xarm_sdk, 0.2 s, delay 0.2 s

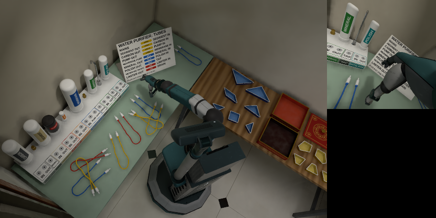R 525 165 181, 16 16 -97, 97 15 18, 96, tips 15 -12 123, 21 106 124, 4 106 125. Base. Camera -260 534 1580, 38 -26 -89, -37 -92 11
arm.set_servo_cartesian([524.9, 164.7, 180.5, 169.3, -7.5, 100.3])
arm.set_gripper_position(850)
arm.move_thumb(15.0, -11.9, 123.1)
arm.move_index(21.2, 105.7, 124.2)
arm.move_middle(4.1, 106.2, 125.3)
base.move(0.0, 0.0, 0.0)

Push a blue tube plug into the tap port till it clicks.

arm.set_gripper_position(661)
arm.move_index(15.8, 105.7, 124.2)
arm.move_middle(5.1, 46.1, 87.3)
